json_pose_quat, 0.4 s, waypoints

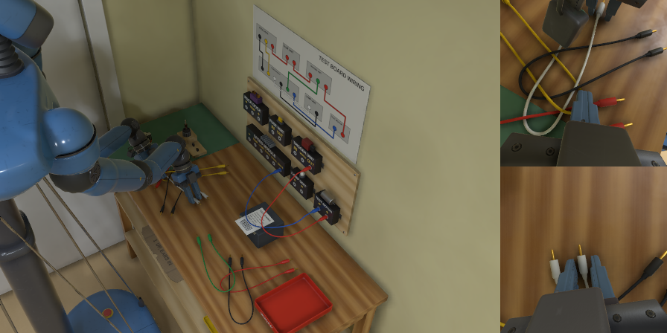R 502 67 17, 8 -41 -91, -98 -18 0, 22. L 449 237 23, 23 -60 -76, -94 -35 0, 0. Base. Camera -53 -1192 1437, 39 62 -68, 85 -53 0
{"right": {"position": [0.502, 0.067, 0.017], "rotation": [0.137, 0.751, -0.625, 0.164], "gripper": 0.022}, "left": {"position": [0.449, 0.237, 0.023], "rotation": [0.196, 0.770, -0.537, 0.283], "gripper": 0.000}, "base": [0.000, 0.000, 0.000]}

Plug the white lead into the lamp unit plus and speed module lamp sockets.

{"right": {"position": [0.503, 0.067, 0.016], "gripper": 0.000}, "left": {"position": [0.449, 0.237, 0.021], "rotation": [0.196, 0.771, -0.537, 0.281]}}
